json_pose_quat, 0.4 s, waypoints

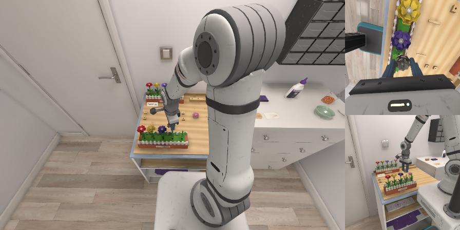R 410 172 195, 1 -1 -100, 95 33 1, 40. Base. Head 2 51. Camera -1 152 793, 63 2 -78, 3 -100 0
{"arm": {"position": [0.410, 0.172, 0.195], "rotation": [0.005, 0.580, 0.815, -0.001], "gripper": 0.040}, "base": [0.000, 0.000, 0.000], "head": [0.031, 0.890]}

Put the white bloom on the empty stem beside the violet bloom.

{"arm": {"position": [0.396, 0.165, 0.179], "rotation": [0.009, 0.578, 0.816, 0.002], "gripper": 0.038}, "head": [0.029, 0.888]}
